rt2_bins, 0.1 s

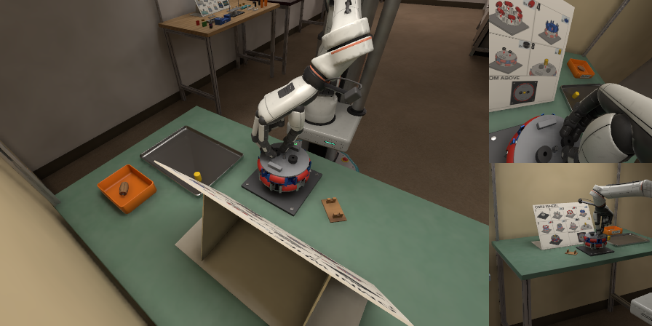R 619 40 121, 1 1 -100, 55 -84 0, 11, tips 16 51 175, 34 81 177, 9 86 178, -14 61 79, -31 59 72. Camera 1068 231 555, -59 -40 -71, -52 85 -5

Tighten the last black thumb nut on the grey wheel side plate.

0 128 129 128 128 128 115 255 129 128 128 128 128 128 128 128 128 128 128 128 128 128 128
